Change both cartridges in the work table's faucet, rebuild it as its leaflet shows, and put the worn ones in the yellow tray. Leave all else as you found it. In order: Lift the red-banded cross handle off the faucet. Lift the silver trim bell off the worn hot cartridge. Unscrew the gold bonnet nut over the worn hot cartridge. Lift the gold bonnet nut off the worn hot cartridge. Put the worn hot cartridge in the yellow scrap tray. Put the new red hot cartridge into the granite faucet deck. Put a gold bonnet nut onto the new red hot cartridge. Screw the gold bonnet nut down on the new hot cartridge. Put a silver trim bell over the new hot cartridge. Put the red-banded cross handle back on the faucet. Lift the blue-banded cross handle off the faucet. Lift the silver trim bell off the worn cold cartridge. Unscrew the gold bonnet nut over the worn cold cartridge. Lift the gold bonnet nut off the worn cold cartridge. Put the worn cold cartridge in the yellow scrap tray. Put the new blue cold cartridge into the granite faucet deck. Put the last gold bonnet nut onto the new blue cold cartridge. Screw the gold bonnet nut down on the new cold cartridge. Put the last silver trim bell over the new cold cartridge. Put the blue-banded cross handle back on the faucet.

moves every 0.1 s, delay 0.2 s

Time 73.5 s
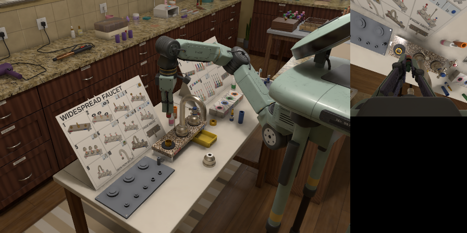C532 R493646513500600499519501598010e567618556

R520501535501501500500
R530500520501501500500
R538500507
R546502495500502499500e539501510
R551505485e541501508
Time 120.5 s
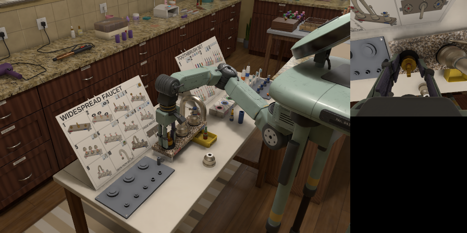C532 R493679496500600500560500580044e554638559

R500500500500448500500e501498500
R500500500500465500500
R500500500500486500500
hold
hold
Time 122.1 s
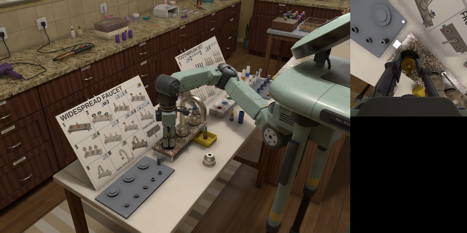C532 R493679496500600500501500600034e556635559

R500500500500550500500
R500500499500551500500e503492498
R500500499500551500500e501496498
R500500499500551500500e498502500
R500500499500550500500
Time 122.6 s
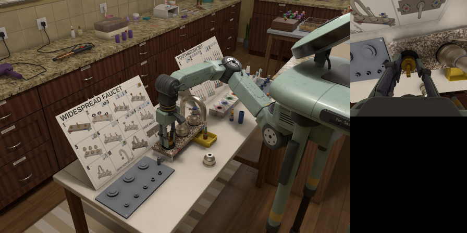C532 R493679497500600500583500556034e558629558

R499500499500550500500e499500499
R499500499500550500500e499501499
R499500499500552500500e498503500
R499500499500551500500e499500500
R499500499500550500500e498502500
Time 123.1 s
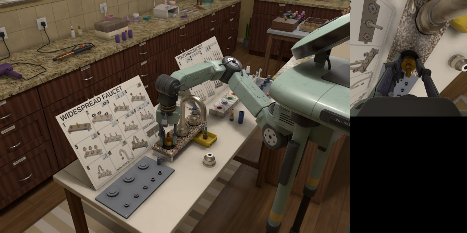C532 R493679497500600500593500464034e558629558

R499500499500551500500e499501500
R498500499500550500500e500498499
R498500499500551500500e499499499
R498500500500550500500e499501500
R498500500500540500500e497505501
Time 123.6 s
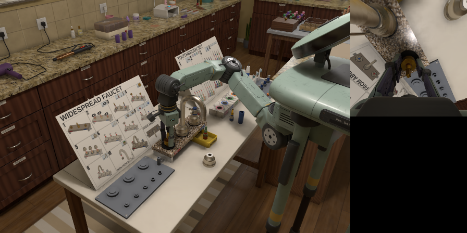C532 R493679496500600500533500406034e558629558

R498500500500528500500
R498500500500520500500
R498500500500519500500
R498500500500519500500e500499499
R498500500500519500500e496510502
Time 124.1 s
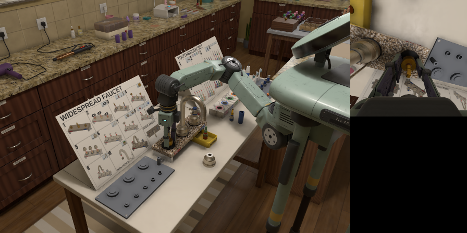C532 R493679496500600500467500406034e558629558

R498500500500519500500
R498500500500518500500e500500500
R499500500500519501500
R499500500500519501500
R499500500500519500500e501497499
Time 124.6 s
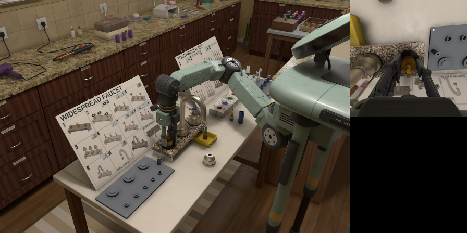C532 R493679496501600500433500426034e558629558

R499500500500519500500e497508502
R499500500500515500500e496510503
R500500500500500500500e500500500
hold
hold
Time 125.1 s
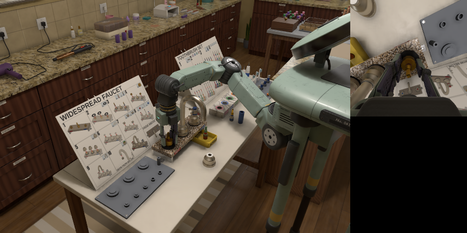C532 R493679496501600500414500449034e558630558

hold
hold
R500500500500499500534
hold
hold
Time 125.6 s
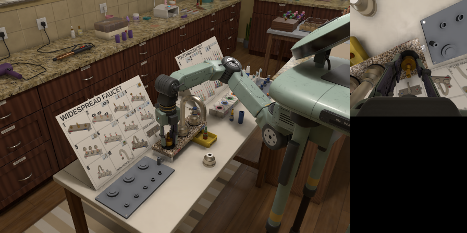C532 R493679496501600500416501446036e558629558

hold
hold
hold
hold
R500494500
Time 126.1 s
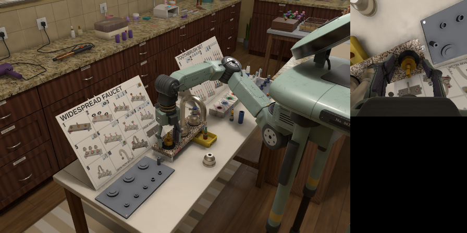C532 R493679496501600500416501445068e558629558

R500484500500500501500
R500475500
R500469500
R501469499500499500500
R504472496500498500500
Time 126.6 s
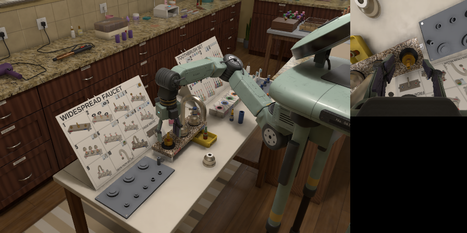C532 R493671496500600500416500446068e559626557

R512479490500497500500
R521484481500496500500
R532491475501494500500e503495499
R542497471500492499500e496509503
R548500477500491499500e499513508
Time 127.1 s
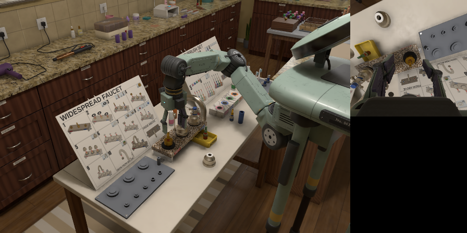C532 R500659490499600500419499441068e561620554

R550501488500490499500e509509511
R546504496499491499500e515508513
R539510502499493499500e515510513
R529521504500494499500e514512514
R521534503500493499500e513513513
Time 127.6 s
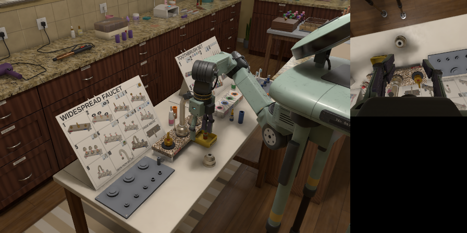C532 R527660482499600500431499427068e566625560

R515540502500493499500
R508538501500495499500
R503529500499496499500
R501519500
R501510501500499500500
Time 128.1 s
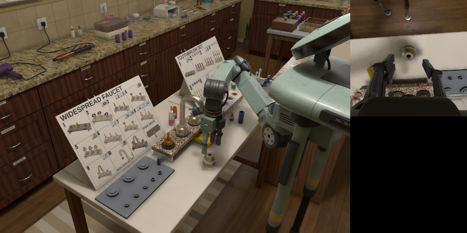C532 R534679483500600500439500420068e569632565

R501503500
hold
hold
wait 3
R499508500
R499517499
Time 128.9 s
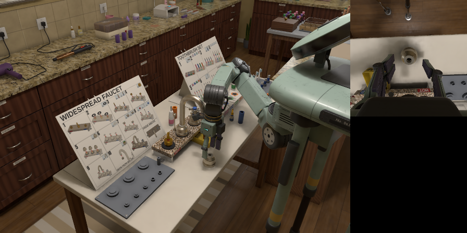C532 R534681483500600500440500420068e569634565

R500523499
R500524499e496512503
R500519500
R501512500
R501506500
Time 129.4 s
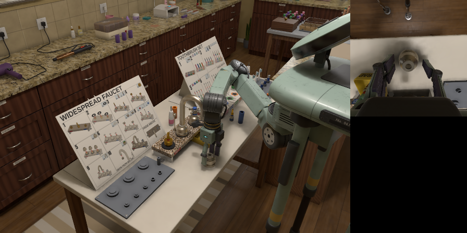C532 R534691483500600500440500420068e567638566

hold
hold
hold
R500500500500500500474
hold
hold
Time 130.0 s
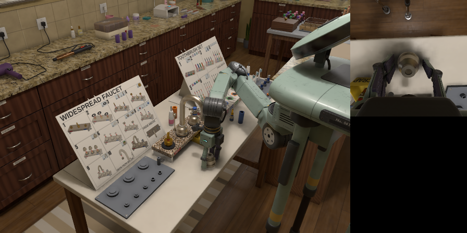C532 R534694483500600500440500420067e568639566

hold
hold
hold
hold
hold
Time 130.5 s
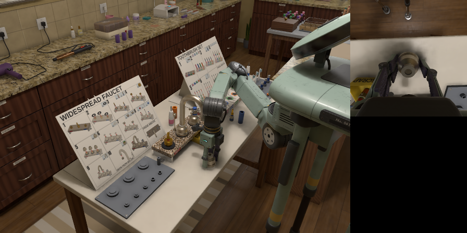C532 R534694483500600500440500420052e568639566

R500495500
R500487500
R499477500
R499467500
R498460500e501485495
